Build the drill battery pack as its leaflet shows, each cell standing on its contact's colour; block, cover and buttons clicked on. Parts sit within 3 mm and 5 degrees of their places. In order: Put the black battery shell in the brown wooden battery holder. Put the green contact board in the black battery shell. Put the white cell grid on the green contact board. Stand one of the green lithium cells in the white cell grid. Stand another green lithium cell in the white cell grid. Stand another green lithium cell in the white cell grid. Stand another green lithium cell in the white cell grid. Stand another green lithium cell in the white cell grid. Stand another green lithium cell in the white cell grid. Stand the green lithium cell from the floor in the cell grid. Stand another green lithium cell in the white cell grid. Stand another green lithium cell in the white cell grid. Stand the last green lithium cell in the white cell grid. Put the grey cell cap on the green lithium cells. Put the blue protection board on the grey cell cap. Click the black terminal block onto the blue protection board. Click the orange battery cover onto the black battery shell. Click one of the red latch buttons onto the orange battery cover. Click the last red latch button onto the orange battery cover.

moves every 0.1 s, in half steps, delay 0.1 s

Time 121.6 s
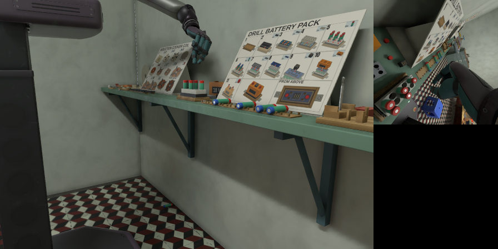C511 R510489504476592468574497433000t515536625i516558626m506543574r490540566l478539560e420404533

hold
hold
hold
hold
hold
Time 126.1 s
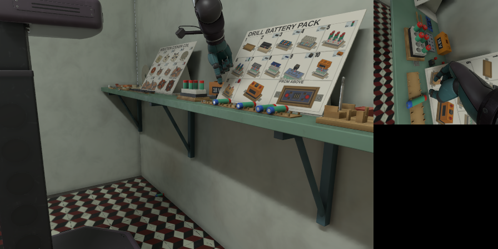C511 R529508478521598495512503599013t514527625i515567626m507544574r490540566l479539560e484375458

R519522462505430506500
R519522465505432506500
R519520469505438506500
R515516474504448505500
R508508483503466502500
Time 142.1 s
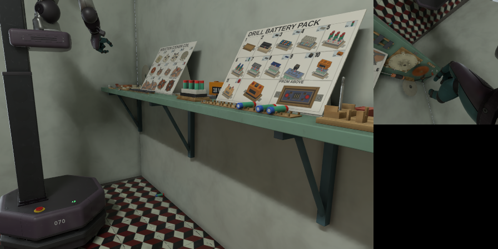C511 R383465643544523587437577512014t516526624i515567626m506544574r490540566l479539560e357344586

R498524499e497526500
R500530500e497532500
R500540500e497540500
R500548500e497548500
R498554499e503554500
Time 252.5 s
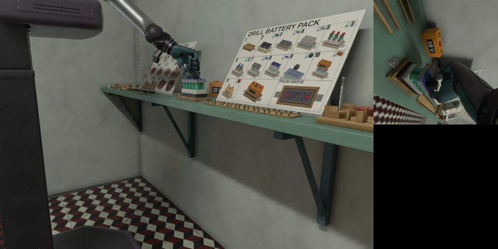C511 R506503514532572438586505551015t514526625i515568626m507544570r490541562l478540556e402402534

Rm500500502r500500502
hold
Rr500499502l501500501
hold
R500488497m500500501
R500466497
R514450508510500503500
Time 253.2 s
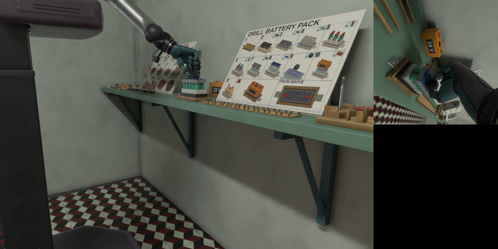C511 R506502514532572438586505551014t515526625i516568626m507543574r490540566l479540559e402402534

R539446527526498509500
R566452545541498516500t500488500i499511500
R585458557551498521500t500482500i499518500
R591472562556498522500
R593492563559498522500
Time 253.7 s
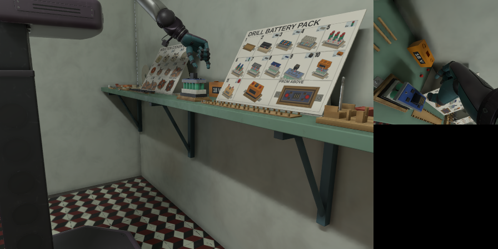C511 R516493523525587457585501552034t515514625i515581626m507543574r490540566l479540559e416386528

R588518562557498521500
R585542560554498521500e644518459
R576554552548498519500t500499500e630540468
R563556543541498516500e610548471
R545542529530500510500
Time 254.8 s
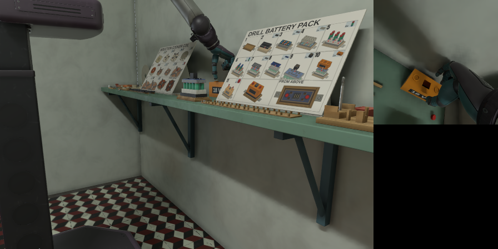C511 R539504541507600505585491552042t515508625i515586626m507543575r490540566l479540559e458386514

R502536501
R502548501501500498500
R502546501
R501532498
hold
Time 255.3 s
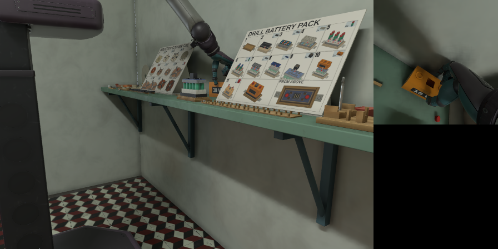C511 R539511542508600505585491551042t515508625i515586626m507543575r490540566l479540559e458393518

hold
Rt500505500i500495500
Rt500511500i500489500
Ri500489500
Rt500510500i500488500
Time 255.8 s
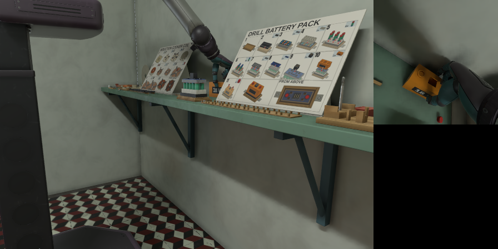C511 R539513542508600505585491552035t515512625i514581626m507543575r490540566l479540559e458396519

Rt501505499i502492499m500500499
Rt502522496i503476495m500500497r500500497l500500498
Rt503538489i505463487
Rt503542486i505461485m500500497r500500497l500500497
R498498499t504545485i508458484m500500497r500500497
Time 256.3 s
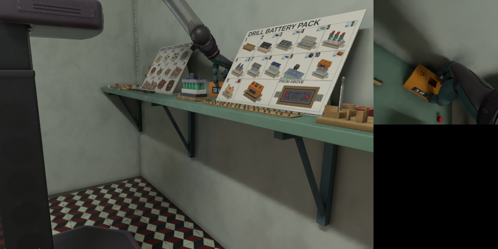C511 R539513542508600505585491552030t515514624i513576625m507543572r490540563l479540557e458396519

Rm500500497r500500497l501501498
Rm500500497r500500497l501501498
Rm500500497r500500497l500501498
hold
Rm500500497r500501497l500500498
hold
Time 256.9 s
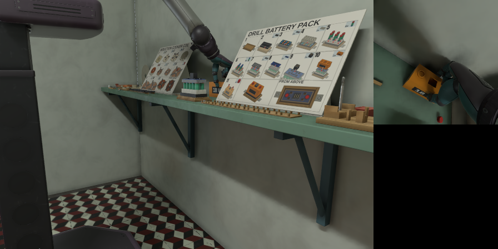C511 R539513542508600505585491552030t515515625i514576625m507543566r490540559l479541554e458396519

R500486497m500501497l500501498
R500462497
R490440487r499501499l500501499
R469426471e472430481
R448422456e456422482
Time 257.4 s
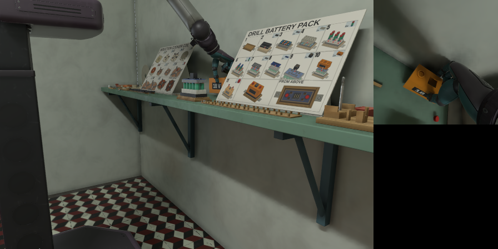C511 R539506541508600505585490551030t515515625i514576625m507544563r490542556l478542551e458391517

R437418447e447414477
R434416445499498502500e447410467
R434414442
R432414441
R432414441
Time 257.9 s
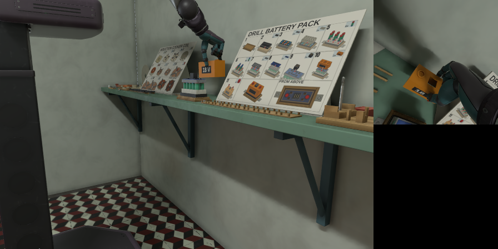C511 R525489531508600505585491552030t515515625i514576625m507544563r490542556l478542551e446373512

R430428437
R429450428
R434490425499498502500
R445532430e490512520
R463560447t503544485m500501499r500501500e511544548
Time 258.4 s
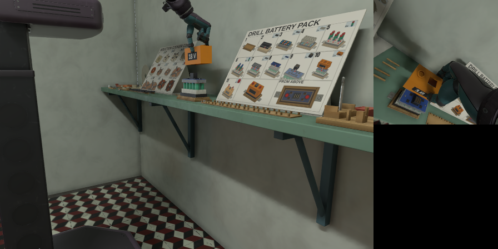C511 R511478516508600505585491553030t515515625i514576625m507544563r490542556l478542551e435357501

R480570467499498502500e521562559
R493556482e521554549
hold
R498510496
hold
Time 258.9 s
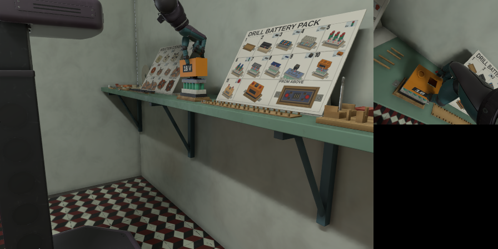C511 R507490511507600504584492554031t515515625i514576625m507545562r490542556l478542551e438367511

hold
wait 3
R501500496502500501500
R502504497503500502500
R505506496504502505500
R505508496504502505500
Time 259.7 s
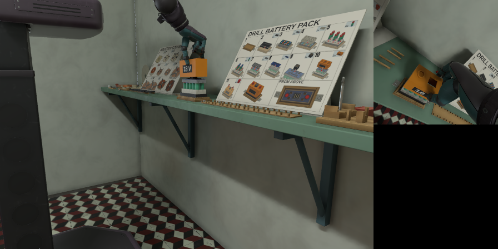C511 R507490511506600505584492553031t515515625i514576625m507545562r490543556l478542551e439367511

R504508495
R502510497
R500512497
R498512499
R500512497
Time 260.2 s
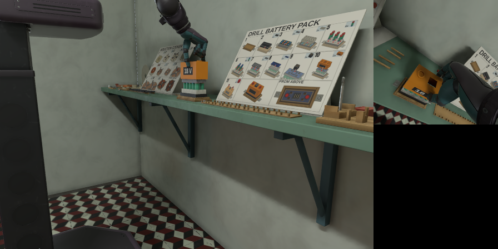C511 R508492511504600506585493553031t515515625i514576625m507545562r490543556l478542551e442369511

R500512497
R500512497
R500512497
R500512497
R500514497
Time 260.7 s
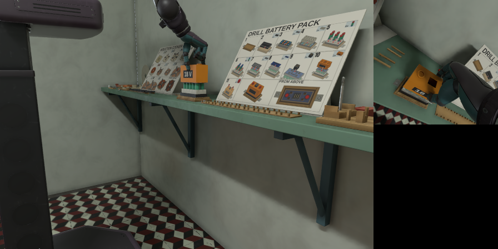C511 R508495511504600506585493553031t514515625i514576625m507545562r490543556l478542551e443372513

R500514497
R500514497t502544485
R500512497
R500512497
R500512497
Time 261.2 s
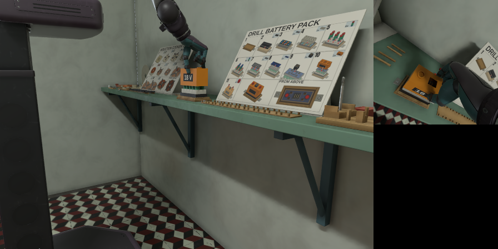C511 R508499511504600506585493553031t513515625i514576625m507545562r490543556l478542551e444375515

R500514497
R500514497
R500514497
R500512497
R498512499e502518511
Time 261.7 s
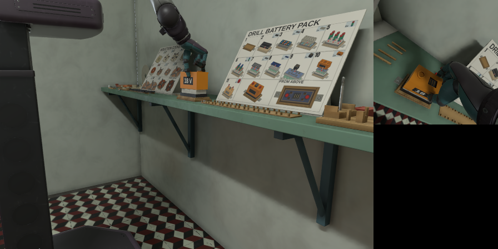C511 R508502511504600506585493553031t513515625i514576625m507545562r490543556l478542551e445378516

R497512498e499518512
R498512499e499518512
R498512496
R498512496
R497510498
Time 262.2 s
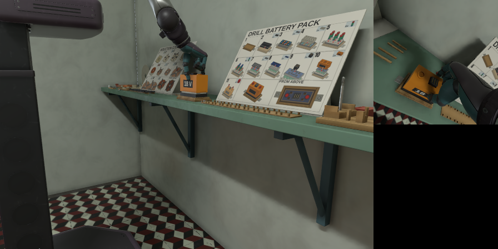C511 R508505511504600506585493553031t513515625i514576625m507545562r490543556l478542551e446382519

R498506499
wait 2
Rt505543485
R500508497
R500512497
R500518497
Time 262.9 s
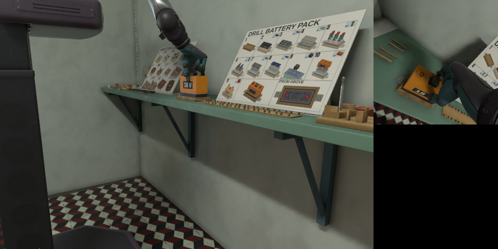C511 R508506511504600506585493553031t513515624i514576625m507545562r490543556l478542551e446383519

R500522497
R498524496
R498528496
R500532497
R500536497
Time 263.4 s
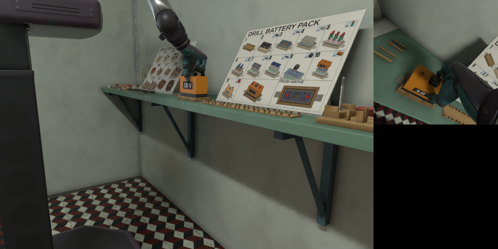C511 R508507511505600507585492553031t513515624i514576625m507545562r490543556l478542551e446384520

R500540497
R500538497
R500538497
R500538497
hold
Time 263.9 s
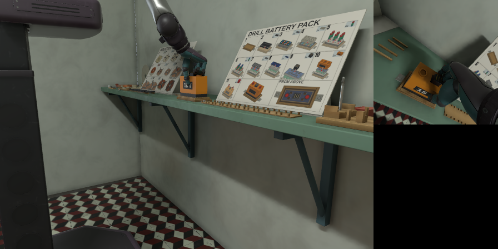C511 R508510511505600507585493553031t513515624i514576625m507545562r490543556l478542551e447387521

hold
hold
R498516496
R498502496t504534491i505467490
R500498497t501512499i502488499
Rt500499500i500501500
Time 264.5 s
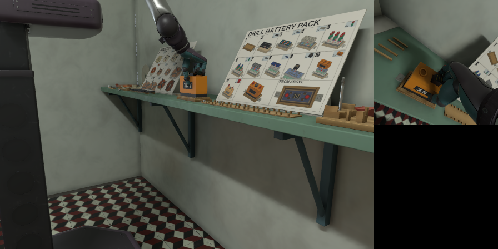C511 R508509511505600506585493553031t513515624i514576625m507545562r490543556l478542551e447386520

Rt500497500i500503500
Rt500496500i500505500
Rt501497500i501505500m500499505r500500503l501498502
Rt501499500i501503500m500497506r500499504l500499503
Rt501502500i501500500m500499507r500498507l501498505
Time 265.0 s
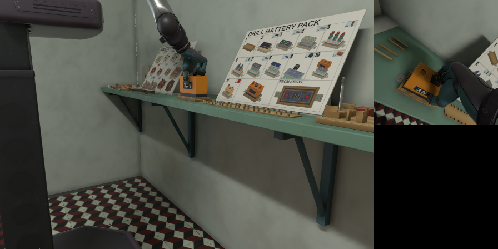C511 R508509511504600506585493553038t513510624i514581625m507545563r490542557l478541552e447386520

Rt501502500m500498508r500499504l500499503
Rm499499508r500501503
Rm499501507r500500502l500500502
Rt500501500m499503506r500499503
hold
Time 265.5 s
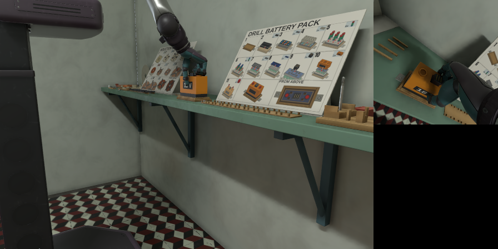C511 R508509511504600506585493553035t515512624i515581625m506542574r490541563l478540556e447386520

R500490497l500500502e496494499
R500470497m500502503r500500501e490474490
R504444501e481446475
R515418504497500498500m500500499l501500501
R536424512486500495500m500500498
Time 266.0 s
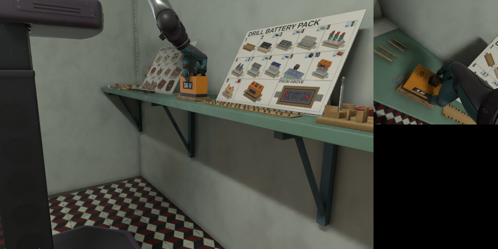C511 R508505511504600506585493553036t515512624i515582625m506545579r490540566l478540559e446382519

R565456524474500491500
R590494533465502486500t500512500i500488500m501499497
R602522537462502484500
R598546537464502485500t500511500i500488500m500499498
R583568530468500486500t500508500i500495500
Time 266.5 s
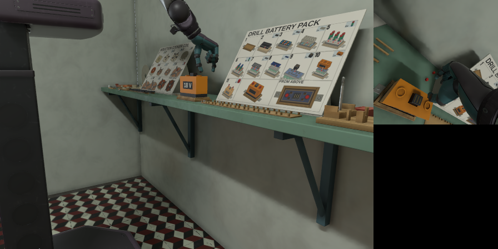C511 R522497516511599488585497553023t515520624i515573625m506544575r490540566l479539560e443377517

R560582520476500489500t500502500i500496500
R536586512485500494500t500502500e501612551
R518568506t500502499i500496499e497588538
R507540500497500498500t501512497i502487497m500500497r500500498l500500498e496554522
Rt500503499i500496499m500500499r500500499l500499500e498524509
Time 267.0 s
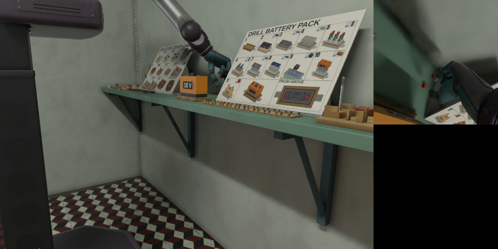C511 R535513520517594471585501553013t515527624i515566625m506543574r490540566l479539560e446397526

Rt501510498i501491498m500500498r500500498l500500498
Rt500495502i499507502m500500502r500500501l500500501
Ri499507502
R500502497
R502516494
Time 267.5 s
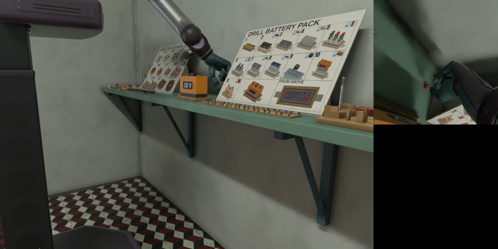C511 R535515520518594471585501553007t515531624i516563625m506543574r490540566l479539559e446400527

R504532491
R507544488t500499500
R507544488501500498500
R503530490
hold
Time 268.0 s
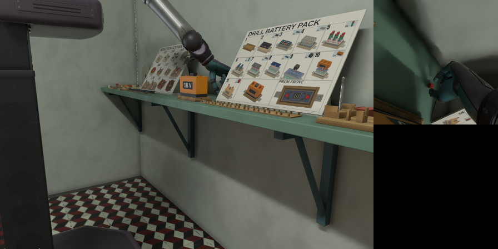C511 R536522519518594471585501553011t515528624i515565625m506544574r490540566l479539560e447407529

R500504497
Rt500505500i500495500
hold
Ri500494500
Rt500504500i501494500
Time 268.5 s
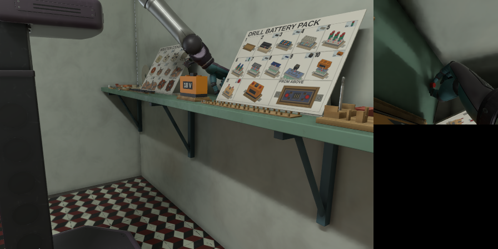C511 R537524518518594471585500553007t515531624i515562626m506544574r490540566l479539560e446410529

Rt500504500i501497500
Rt500505498i501494498m500500499r500500499l500500499
Rt501512496i502488495m500500497r500500497l500500497
Rt502517494i503483493l501500497
Rm500500497r500500497
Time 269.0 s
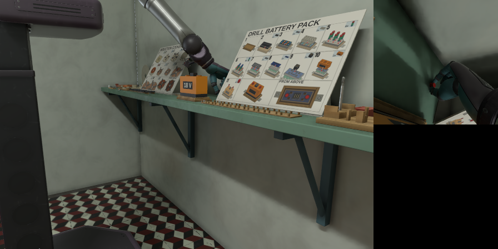C511 R537524518518594471585500553003t515533624i516559625m506544573r490540565l478539558e446410529

Ri502484494m500500497r500500497l501501498
Rm500500497l501501498
Rm500500497r500500497l500500498
Rm500500497r500500497l500500498
hold
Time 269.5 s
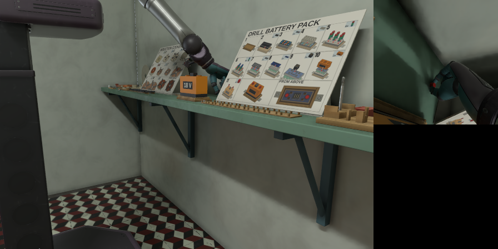C511 R537524518518594471585500553002t516534624i516558625m506544569r490540561l479540555e446410529

Rm500500497r500501497l500501498
R500482497
R500452497m500500497l500501498
R491424498
R473412499m500501498r499501499l500501499
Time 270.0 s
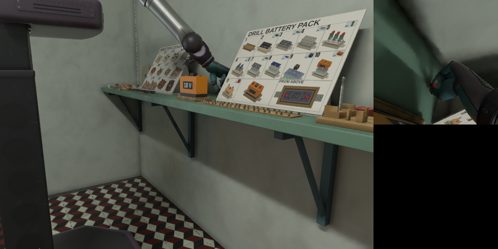C511 R537521518518594471585500553002t516534624i516558625m506544565r490541557l478541552e446407529

R455406503
R445404503
R442400504r500502499
R439400504
R431412505
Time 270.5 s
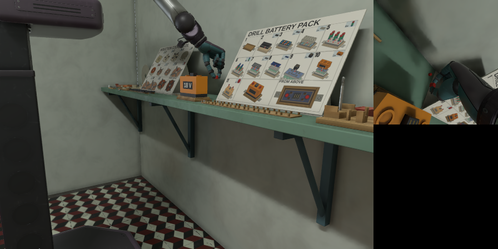C511 R528501519519594471585499553003t516534624i516558625m506545563r490542556l478542551e438386524

R415436506
R402474506
R398512508
R408538508
R431550505
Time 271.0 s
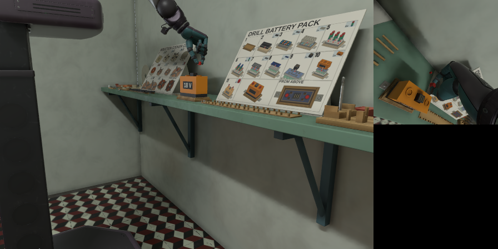C511 R510490521518594472585499553003t516534624i516558625m506545563r490543555l478542551e420374521

R456542502e450550530
Re474532518
hold
hold
hold
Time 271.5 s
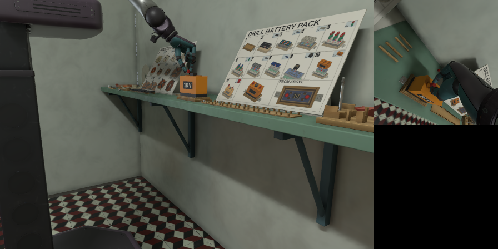C511 R500497522518594471585500553003t516534624i516558625m506545563r490543555l478542551e410383527

R500500497
R500502497
R497504498
R497506498501500498500
R497506498
R500508497
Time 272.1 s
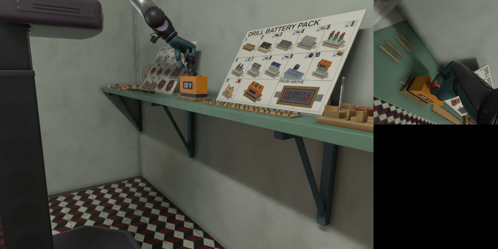C511 R500498522518594471585500553003t516534624i516558625m506545563r490543555l478542551e409384527

R500510497501502498500
R500512497
R500512497
R498512499500502500500
R498514499
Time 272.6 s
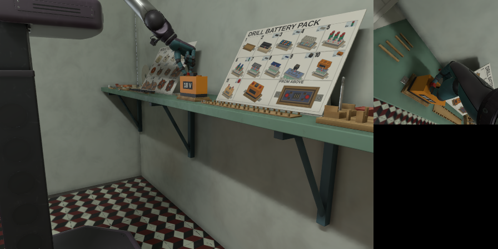C511 R500500522519594472585498552003t515534624i516558625m506545563r490543555l478542551e408388529

R498514499
hold
hold
R498506499
R498500499t501512496i502488495
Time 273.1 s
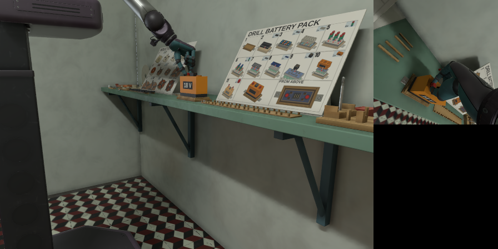C511 R500500522519594472586498551003t515534624i516558625m506545563r490543555l478542551e408388529

R500498497t501504499i501496499
Rt500499500i500501500
Rt500497500i500503500
Rt500495500i499505500
Rt500494500i499507500m500498503r500498504l501498503
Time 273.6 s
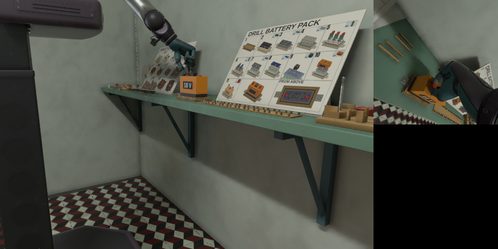C511 R500500522519594471586499551006t515531624i516561625m506545563r490543555l478542551e408387529

Rt500496500m500499504l501497504
Ri500503500m500499508r500498507l500499504
Rr500500504l500499502
Ri500499500m500500503r500500502l500500502
Rt501500500m500500502r500500502
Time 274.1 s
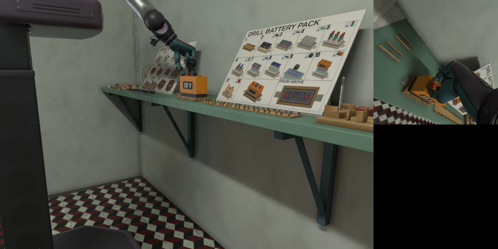C511 R500500522519594471586499551013t514527624i515567625m506543571r490541562l478539556e408387529

Rm500500502r500500502l500500502
Rr500500502
Rm500500502r500500502l501500502
Rm500500502
R498488499l501500502
R498466499r500499501
R521464499497502498500t500502500i500497500
R560482503489500494500t500507499i501492498m500501498r500500498l500500499
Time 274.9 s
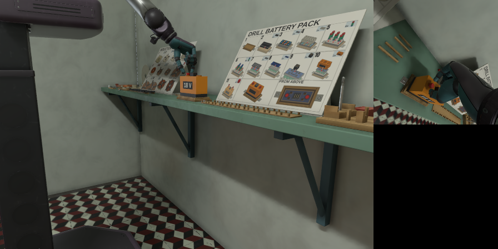C511 R500497523519594471586499551013t515527624i515566625m507543574r490540566l479539560e408385528

R599508505483500490500t500502500i500497499m500501500r500500499l500500499
R621524509478498489500t500499500i500503500r500500501l500499500
R627536508477498487500t500497501i499505501r500500501l500500501
R624548509478498486500
R621558506480498487500
